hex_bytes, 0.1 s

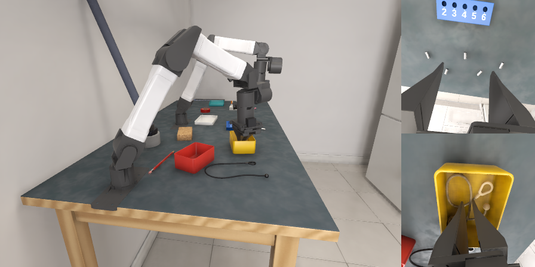R 146 292 768, 6 100 5, 97 -7 25, 14. L 222 203 1044, -4 100 -1, 20 2 98, 75. Camera 1171, -1 32 95, 100 2 0

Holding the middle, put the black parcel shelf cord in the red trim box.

7ED8116DC763824804D0B800800800800800800000
